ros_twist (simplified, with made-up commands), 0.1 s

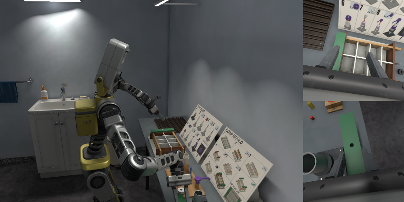R 314 -492 869, -9 -64 -77, -99 14 0, 39. L 476 222 1004, 63 -10 -77, -15 -99 0, 66. Base. Camera -83 -1272 1620, 29 91 -29, 95 -30 0

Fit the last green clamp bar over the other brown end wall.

right_twist: {linear: {x: 0.001, y: 0.015, z: 0.243}, angular: {x: 0.01, y: -0.03, z: 0.10}}
right_gripper: {position: 0.029}
left_twist: {linear: {x: 0.000, y: 0.000, z: 0.000}, angular: {x: 0.00, y: 0.00, z: 0.00}}
left_gripper: {position: 0.066}
cmd_vel: {linear: {x: 0.000, y: 0.000}, angular: {z: 0.00}}
